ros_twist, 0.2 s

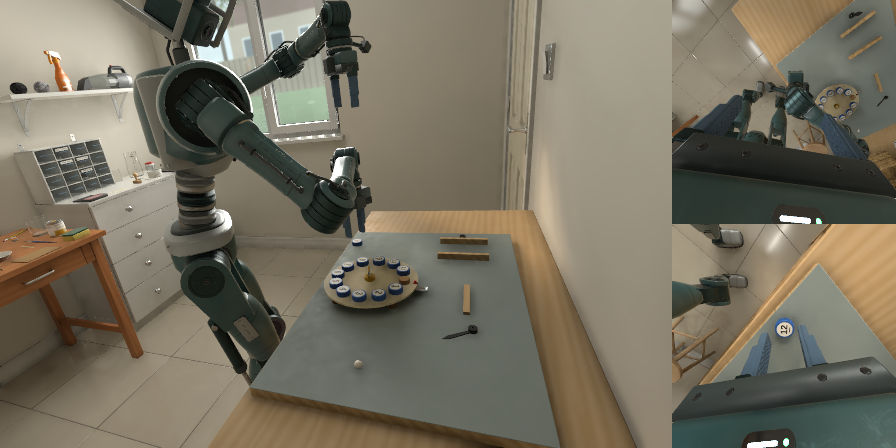R 374 -124 62, 0 0 -100, 96 27 0, 39. L 410 -76 412, 0 0 -100, 0 -100 0, 110. Base. Camera 29 -1015 453, 29 89 -36, 93 -35 -13

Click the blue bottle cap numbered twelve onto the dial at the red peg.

right_twist: {linear: {x: 0.005, y: -0.006, z: -0.055}, angular: {x: -0.04, y: 0.03, z: -0.03}}
right_gripper: {position: 0.039}
left_twist: {linear: {x: 0.000, y: 0.000, z: 0.000}, angular: {x: 0.00, y: 0.00, z: 0.00}}
left_gripper: {position: 0.110}
cmd_vel: {linear: {x: 0.000, y: 0.000}, angular: {z: 0.00}}
